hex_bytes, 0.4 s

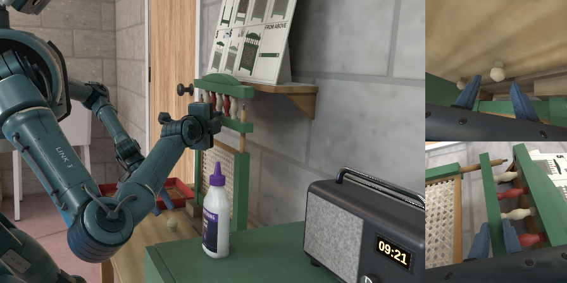R 15 161 1051, 41 -3 91, -4 -100 -1, 22. L -132 437 1113, 56 74 -37, 54 2 84, 50. Base. Camera 499, 1 20 98, 100 -3 0

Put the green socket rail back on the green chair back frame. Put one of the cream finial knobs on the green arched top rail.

7F96947FE8447FD83FFFB8008008008008008008AF800800800
